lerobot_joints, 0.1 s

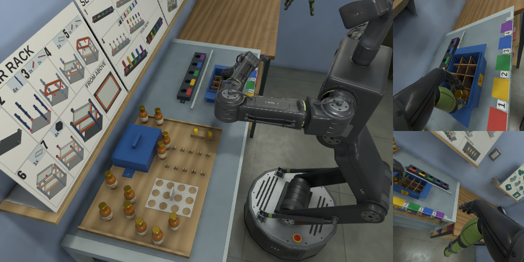R joints 47 100 -1 124 103 -92 33, 314 -374 1167, 0 0 -100, 100 0 0, 96, tips 15 -12 123, 21 106 124, 4 106 125, -13 107 122, -28 104 102. L joints 90 23 -96 108 57 -67 63, 462 -26 916, -3 3 -100, -87 50 4, 19, tips 15 -29 124, 24 -61 125, 6 -64 125, -10 -42 60, -21 -41 54. Torso joints 388. Base. Camera 112 956 1778, 32 -58 -75, -88 -48 0
{"right_j1.pos": 47.0, "right_j2.pos": 100.0, "right_j3.pos": -0.8, "right_j4.pos": 124.2, "right_j5.pos": 103.3, "right_j6.pos": -92.0, "right_j7.pos": 33.5, "right_grip.pos": 100, "right_thumb_x.pos": 14.9, "right_thumb_y.pos": -12.0, "right_thumb_z.pos": 123.1, "right_index_x.pos": 21.1, "right_index_y.pos": 105.6, "right_index_z.pos": 124.2, "right_middle_x.pos": 4.0, "right_middle_y.pos": 106.3, "right_middle_z.pos": 125.3, "right_ring_x.pos": -12.5, "right_ring_y.pos": 106.7, "right_ring_z.pos": 121.6, "right_little_x.pos": -28.1, "right_little_y.pos": 104.4, "right_little_z.pos": 102.2, "left_j1.pos": 90.1, "left_j2.pos": 22.7, "left_j3.pos": -95.7, "left_j4.pos": 108.0, "left_j5.pos": 57.3, "left_j6.pos": -67.1, "left_j7.pos": 63.0, "left_grip.pos": 19, "left_thumb_x.pos": 15.0, "left_thumb_y.pos": -28.5, "left_thumb_z.pos": 124.4, "left_index_x.pos": 24.2, "left_index_y.pos": -60.8, "left_index_z.pos": 125.3, "left_middle_x.pos": 5.8, "left_middle_y.pos": -63.6, "left_middle_z.pos": 125.0, "left_ring_x.pos": -9.6, "left_ring_y.pos": -42.0, "left_ring_z.pos": 59.5, "left_little_x.pos": -21.1, "left_little_y.pos": -40.7, "left_little_z.pos": 54.1, "t1.pos": 388.0, "forward.pos": 0.0, "left.pos": 0.0, "turn_left.pos": 0.0}

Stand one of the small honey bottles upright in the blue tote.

{"right_j1.pos": 47.1, "right_j2.pos": 100.0, "right_j3.pos": -0.9, "right_j4.pos": 124.2, "right_j5.pos": 103.3, "right_j6.pos": -92.1, "right_j7.pos": 33.5, "right_grip.pos": 100, "right_thumb_x.pos": 14.9, "right_thumb_y.pos": -12.0, "right_thumb_z.pos": 123.1, "right_index_x.pos": 21.1, "right_index_y.pos": 105.6, "right_index_z.pos": 124.3, "right_middle_x.pos": 3.9, "right_middle_y.pos": 106.3, "right_middle_z.pos": 125.3, "right_ring_x.pos": -12.6, "right_ring_y.pos": 106.7, "right_ring_z.pos": 121.6, "right_little_x.pos": -28.2, "right_little_y.pos": 104.3, "right_little_z.pos": 102.2, "left_j1.pos": 89.5, "left_j2.pos": 22.8, "left_j3.pos": -96.0, "left_j4.pos": 108.1, "left_j5.pos": 56.5, "left_j6.pos": -66.8, "left_j7.pos": 63.2, "left_grip.pos": 3, "left_thumb_x.pos": 15.0, "left_thumb_y.pos": -36.5, "left_thumb_z.pos": 122.4, "left_index_x.pos": 22.9, "left_index_y.pos": -57.9, "left_index_z.pos": 124.4, "left_middle_x.pos": 5.8, "left_middle_y.pos": -59.5, "left_middle_z.pos": 124.0, "left_ring_x.pos": -10.6, "left_ring_y.pos": -42.0, "left_ring_z.pos": 58.5, "left_little_x.pos": -21.1, "left_little_y.pos": -40.7, "left_little_z.pos": 53.1, "t1.pos": 388.1, "forward.pos": 0.0, "left.pos": 0.1, "turn_left.pos": 0.0}
